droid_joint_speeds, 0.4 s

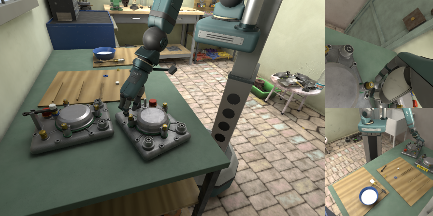R joints -79 53 100 -11 -15, 172 593 899, 16 1 -99, -1 100 1, 11, tips 15 28 124, 15 65 125, 7 43 74. Torso joints 747. Base. Camera -133 946 1251, 38 -71 -59, -86 -50 6

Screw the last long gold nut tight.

[-0.01, 0.10, -0.04, -0.06, -0.12, 0.89, 0.000, 0.000, 0.000, 0.000, 0.000, 0.000, 0.000, 0.000, 0.000, 0.000, 0.000, 0.000, 0.000]
